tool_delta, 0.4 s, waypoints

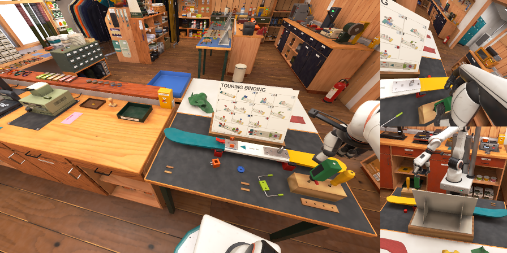R 513 461 309, 0 100 -2, 81 2 59, 30, tips 22 30 158, 23 101 157, 9 62 106, -14 57 94, -30 56 85. Base. Camera 700, 0 70 71, 100 0 0

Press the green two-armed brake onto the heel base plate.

R524486525500501535489t500510499i501490497m500500495r500500496l500501496 B500500500
